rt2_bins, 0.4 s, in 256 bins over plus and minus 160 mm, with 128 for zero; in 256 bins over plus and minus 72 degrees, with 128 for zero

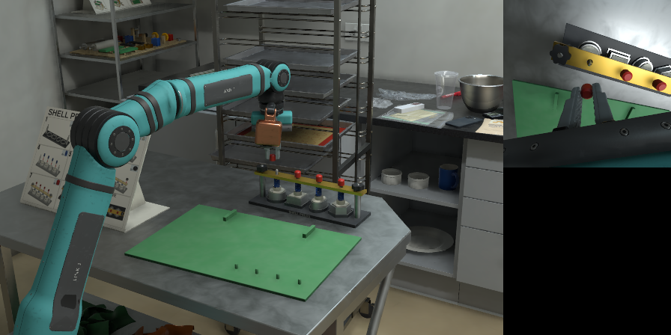R 848 201 160, -1 -1 -100, 80 -59 0, 17. Camera -188 -1311 799, 50 79 -35, 84 -55 -3

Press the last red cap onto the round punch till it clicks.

0 137 134 123 128 128 128 255
